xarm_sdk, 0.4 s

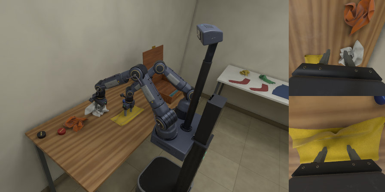R 478 67 24, 0 0 -100, 3 -100 0, 65. L 579 309 151, 17 0 -98, 98 1 17, 44. Base. Camera -261 1013 1006, 44 -71 -55, -80 -59 11
right.set_servo_cartesian([477.6, 67.3, 24.1, 179.9, -0.1, 1.7])
right.set_gripper_position(506)
left.set_servo_cartesian([579.1, 309.5, 150.8, 170.0, 0.2, 90.4])
left.set_gripper_position(337)
base.move(0.0, 0.0, 0.0)

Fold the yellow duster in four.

right.set_servo_cartesian([477.6, 68.0, 21.4, 180.3, -0.2, 0.3])
left.set_servo_cartesian([580.8, 310.5, 151.6, 170.0, 0.1, 90.3])
base.move(0.0, -0.2, 0.0)
